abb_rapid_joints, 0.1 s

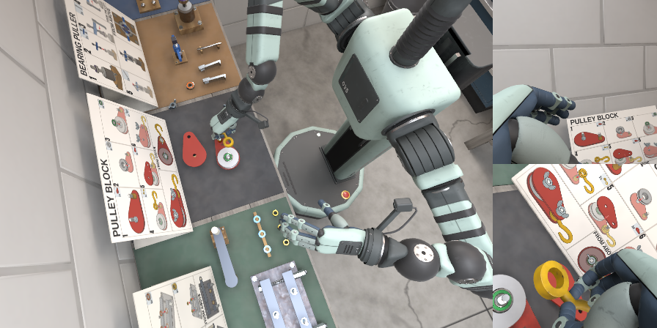R joints 132 12 46 118 44 15 2, 488 -59 134, 0 1 -100, 99 12 0, 0, tips 15 29 90, 16 46 92, 6 38 53, -8 36 47. L joints 150 103 76 132 48 -16 -24, 406 257 406, 31 -79 -52, -91 -8 -41, 81, tips 13 10 103, 18 -89 104, 3 -89 105, -11 -90 102. Torso joints 709. Base. Camera 542 292 957, -10 -28 -95, -95 32 1
T_ROB_R: MoveAbsJ [131.6,11.6,45.9,117.9,43.7,14.9,2.5], vmax, fine, tool0;
T_ROB_R: g_MoveTo 0.4;
T_ROB_R: Set_thumb [14.9,29.0,89.9];
T_ROB_R: Set_index [15.5,46.5,91.5];
T_ROB_R: Set_middle [5.7,37.5,52.9];
T_ROB_R: Set_ring [-8.2,35.7,46.9];
T_ROB_L: MoveAbsJ [149.6,102.6,76.4,131.6,48.3,-15.8,-23.8], vmax, fine, tool0;
T_ROB_L: g_MoveTo 80.6;
T_ROB_L: Set_thumb [12.6,10.3,103.3];
T_ROB_L: Set_index [17.7,-89.0,104.3];
T_ROB_L: Set_middle [3.4,-89.5,105.3];
T_ROB_L: Set_ring [-10.6,-90.1,102.1];
Set_torso [709.3];
Set_base [0.0,0.0,0.0];

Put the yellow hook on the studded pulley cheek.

T_ROB_R: MoveAbsJ [131.7,11.0,46.2,117.8,44.1,14.7,3.0], vmax, fine, tool0;
T_ROB_R: g_MoveTo 0.0;
T_ROB_R: Set_thumb [14.8,33.4,87.5];
T_ROB_R: Set_index [16.5,40.6,88.1];
T_ROB_R: Set_middle [5.7,37.0,53.6];
T_ROB_R: Set_ring [-8.2,35.3,47.3];
T_ROB_L: MoveAbsJ [149.5,103.2,76.5,131.3,48.5,-16.3,-24.3], vmax, fine, tool0;
Set_base [9.3,-45.0,0.0];
